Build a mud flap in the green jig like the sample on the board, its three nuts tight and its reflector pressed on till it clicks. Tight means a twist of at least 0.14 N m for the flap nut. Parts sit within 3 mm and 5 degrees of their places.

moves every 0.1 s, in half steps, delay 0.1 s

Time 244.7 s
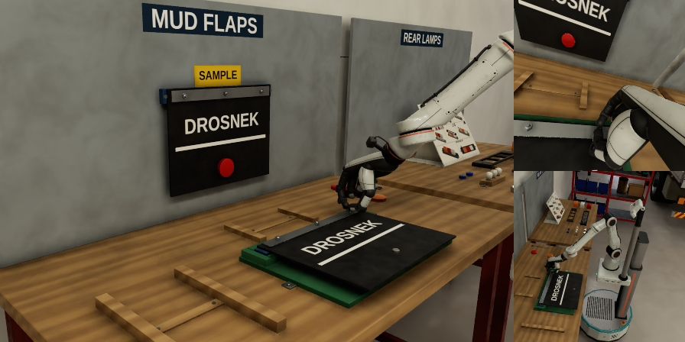C513 R568603565475596492462498593000t525550655i526578657m510564589r485561580l469560573e679476521

R500504498503536489500t501507497i501494497
R498506500501538487500t502508497
R498504500499538486500t502509496i502493496m500500499
R498504500499536486500t502510496i501492496
R498504500499536488500t502511496i501491496
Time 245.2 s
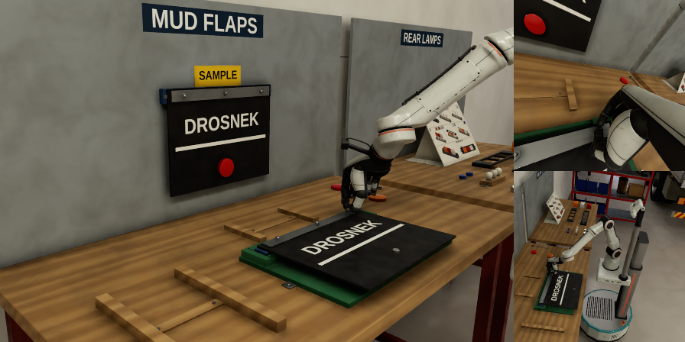C513 R569603566484599500495499600000t524550654i526578657m510564589r485561580l469560573e669479520

R498504500499536488500l501500499
R500504502497536486500
R500506502495536487500
R500506502495538489500
R500504502496544491500
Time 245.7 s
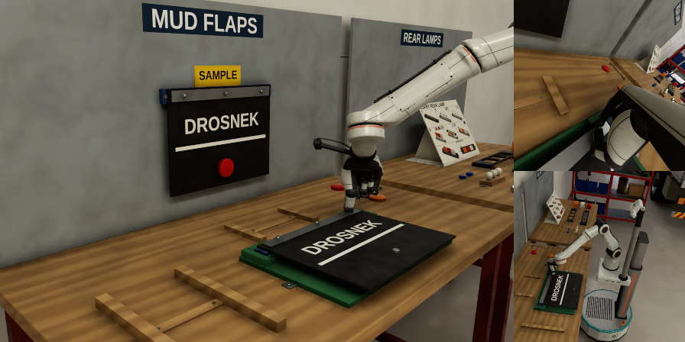C513 R569603566496600501529500596000t524551655i526579657m510564589r485561579l469560572e657486520

R502504501497556495500
R503504503498566499500
R502504501498570500500
R502504501500570500500
R504504501500570500500
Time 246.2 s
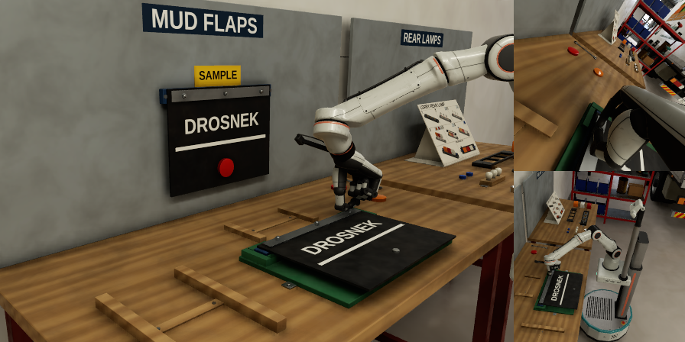C513 R569603566499600500576500565000t524551655i526579658m510564589r485561579l469560572e643497524

R504504501498570500500
R502504501498570500500
R502504501498570500500
R502504500498570500500
R502502500498570500500
